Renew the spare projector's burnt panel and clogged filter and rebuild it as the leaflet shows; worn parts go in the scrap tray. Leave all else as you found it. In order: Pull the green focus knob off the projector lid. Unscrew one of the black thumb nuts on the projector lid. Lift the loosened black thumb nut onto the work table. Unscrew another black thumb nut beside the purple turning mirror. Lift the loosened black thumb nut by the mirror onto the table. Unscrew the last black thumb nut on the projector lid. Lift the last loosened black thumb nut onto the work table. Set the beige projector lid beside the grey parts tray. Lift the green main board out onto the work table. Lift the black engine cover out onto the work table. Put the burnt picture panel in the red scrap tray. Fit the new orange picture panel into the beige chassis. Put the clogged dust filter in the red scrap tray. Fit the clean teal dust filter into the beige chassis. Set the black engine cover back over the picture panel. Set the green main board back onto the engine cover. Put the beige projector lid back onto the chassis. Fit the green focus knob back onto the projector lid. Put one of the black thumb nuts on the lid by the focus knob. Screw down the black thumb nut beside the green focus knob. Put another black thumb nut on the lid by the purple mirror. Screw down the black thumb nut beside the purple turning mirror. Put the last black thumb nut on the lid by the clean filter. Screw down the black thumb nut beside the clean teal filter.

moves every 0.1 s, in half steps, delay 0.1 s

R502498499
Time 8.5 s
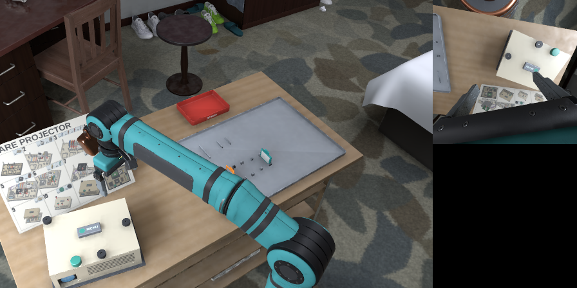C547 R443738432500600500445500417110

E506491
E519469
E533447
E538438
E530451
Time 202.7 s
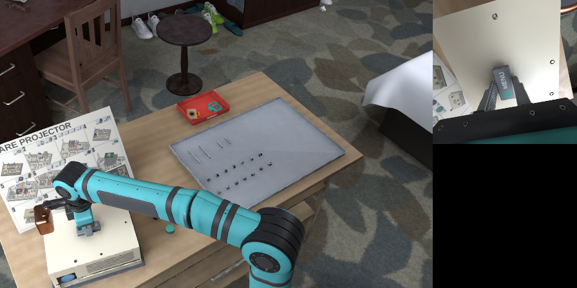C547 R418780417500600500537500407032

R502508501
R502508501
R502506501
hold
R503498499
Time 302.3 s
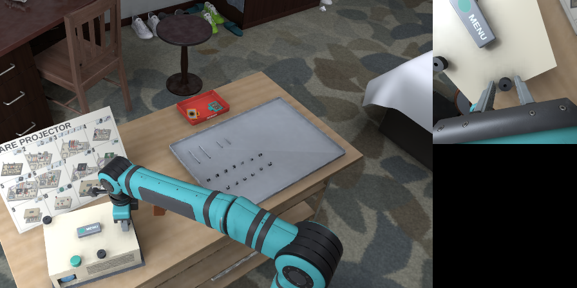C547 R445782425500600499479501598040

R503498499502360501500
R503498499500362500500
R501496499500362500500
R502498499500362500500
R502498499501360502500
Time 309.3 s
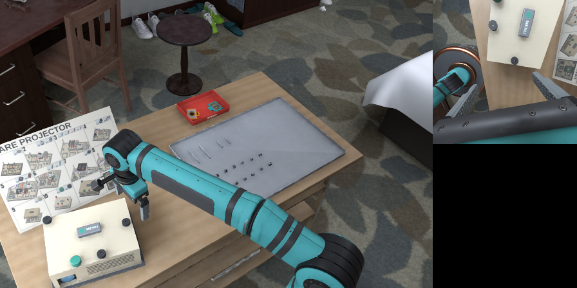C547 R454750420500600501430499572110

hold
hold
hold
hold
hold
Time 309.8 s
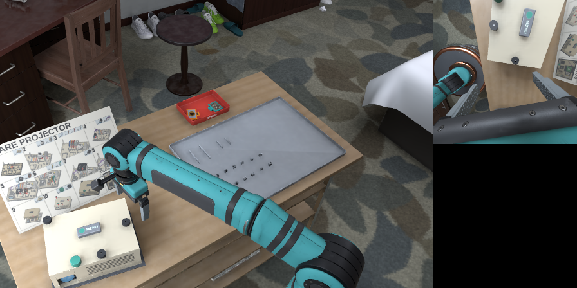C547 R454750420500600500430500572110

hold
hold
hold
hold
hold
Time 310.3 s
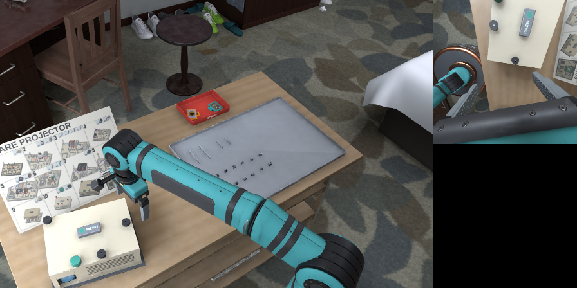C547 R454750420500600500430500572110

done
